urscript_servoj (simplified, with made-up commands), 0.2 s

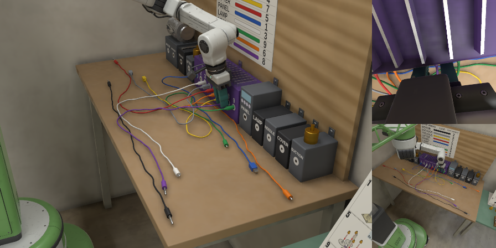R joints -40 69 107 107 -53 -78 -74, 729 -118 904, 19 1 -98, 1 -100 0, 24. Torso joints 550. Base. Camera 121 -1336 1553, 32 82 -48, 93 -37 -2
servoj([-0.7045, 1.1990, 1.8753, 1.8595, -0.9331, -1.3533, -1.2921])
rq_move(191)
set_torso([0.550])
set_base([0.000, 0.000, 0.0000])

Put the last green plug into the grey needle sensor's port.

servoj([-0.7099, 1.2155, 1.8577, 1.9037, -0.9491, -1.3843, -1.3077])
